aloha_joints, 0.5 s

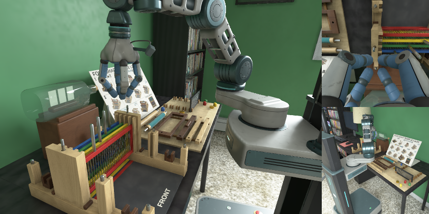R joints 49 -97 37 56 46 85 -33, 523 168 239, 5 -4 -100, 81 59 2, 21, tips 0 -20 158, 20 0 158, 0 20 157, -20 0 158. Torso joints 502. Base. Camera 268 679 388, 23 -92 -33, -97 -25 2
[0.854, -1.701, 0.649, 0.985, 0.795, 1.477, -0.571, 0.13, 0.000, -0.020, 0.158, 0.020, 0.000, 0.158, 0.000, 0.020, 0.157, -0.020, 0.000, 0.158, 0.502, 0.000, 0.000, 0.000]

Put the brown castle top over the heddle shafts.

[1.364, -2.052, 0.664, 1.116, 0.725, 1.362, -0.650, 0.16, 0.000, -0.022, 0.158, 0.022, 0.000, 0.158, 0.000, 0.022, 0.157, -0.023, 0.000, 0.158, 0.502, 0.000, 0.000, 0.000]
